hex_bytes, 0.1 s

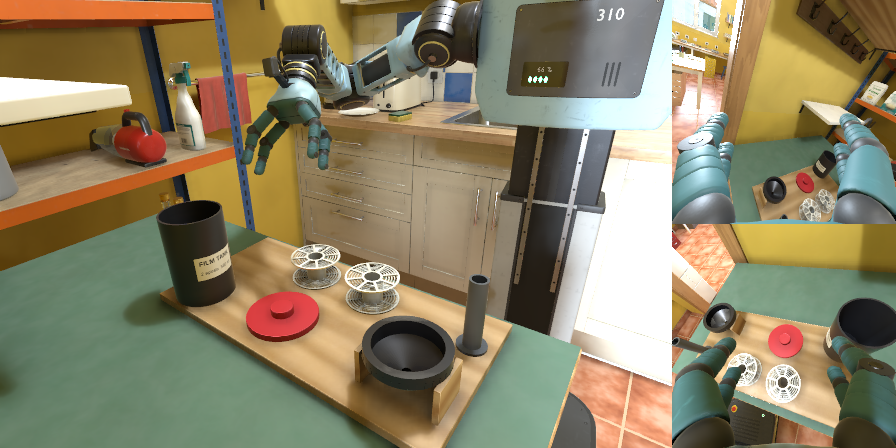R -88 172 620, -15 72 -68, -92 14 36, 100, tips 19 -58 131, 19 58 131, -19 58 131, -19 -58 131. L 308 -97 325, -94 7 -33, -33 -35 87, 112, tips 19 66 131, 19 -66 131, -19 -66 131, -19 66 131. Base. Camera 410, -2 42 91, 100 5 0

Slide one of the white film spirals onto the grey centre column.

7DF7DF84C74E7908581AC800800800800800800800800800800800800800800800800800800000800800800800800800800800800800800800800800800
